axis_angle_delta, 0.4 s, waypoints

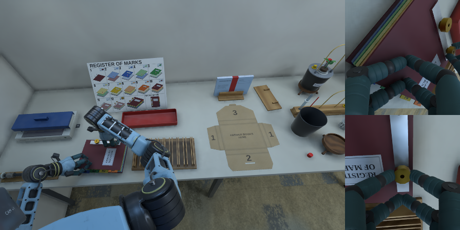R 518 -151 71, -4 -7 -100, 84 -54 0, 15, tips 19 -16 129, 19 16 130, -19 5 126, -19 -5 126. L 481 7 54, 21 -64 -74, 22 -70 68, 0, tips 19 10 130, 19 -2 124, -19 -3 123, -19 8 130. Base. Camera -27 -234 909, 53 -24 -81, -46 -89 -3

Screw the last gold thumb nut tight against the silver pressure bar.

right position: -0.7 1.7 0.0; rotation: 0.00 0.00 -1.00 62.0; gripper: 0.1; thumb: 0.0 2.8 -1.6; index: 0.0 -4.1 -2.9; middle: 0.0 -2.8 -2.2; ring: 0.0 2.8 -2.1
left position: -0.1 -0.1 -0.5; rotation: -0.98 0.06 -0.21 1.2; thumb: 0.0 -2.0 -1.3; index: 0.0 1.9 -1.4; middle: 0.0 1.9 -1.4; ring: 0.0 -2.7 -2.2
base: 0.0 0.0 0.0
